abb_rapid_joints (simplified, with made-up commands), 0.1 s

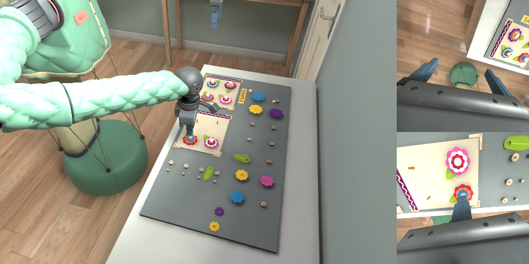R joints 108 65 -118 116 -89 75 46, 676 -372 60, 0 0 -100, 7 -100 0, 0. L joints 94 49 -84 118 -84 96 -111, 668 176 209, 0 0 -100, 0 -100 0, 110. Torso joints 581. Camera 839 -1006 739, -14 68 -72, 98 21 0
T_ROB_R: MoveAbsJ [108.0,64.6,-118.3,116.4,-88.9,75.3,45.9], v10, fine, tool0;
T_ROB_R: g_MoveTo 0.0;
T_ROB_L: MoveAbsJ [93.9,49.3,-84.0,118.3,-83.9,96.4,-110.5], v10, fine, tool0;
T_ROB_L: g_MoveTo 110.0;
Set_torso [581.3];

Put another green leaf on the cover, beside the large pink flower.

T_ROB_R: MoveAbsJ [109.4,64.6,-119.9,115.6,-88.1,74.9,39.4], v80, fine, tool0;
T_ROB_L: MoveAbsJ [94.0,49.3,-84.0,118.2,-83.8,96.5,-110.5], v10, fine, tool0;
Set_torso [579.3];
